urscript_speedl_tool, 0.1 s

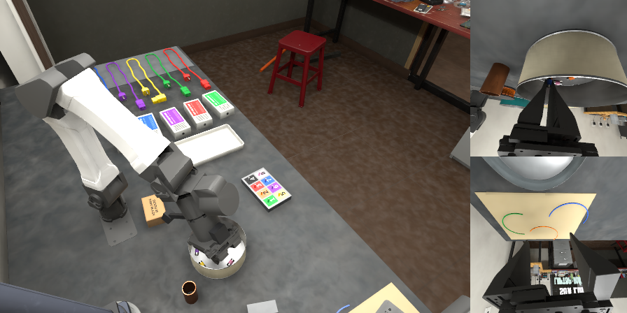R 216 548 74, 37 89 25, -66 7 75, 75. L -43 643 319, 40 85 -36, 68 -1 73, 8. Camera 671, 0 71 70, 100 0 0

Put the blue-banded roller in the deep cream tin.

speedl(in_tool([0.000, 0.000, 0.000, 0.00, 0.00, 0.00]), a=5) # right
rq_move(0) # right
speedl(in_tool([0.013, -0.003, 0.024, 0.00, 0.00, 0.03]), a=5) # left
rq_move(255) # left
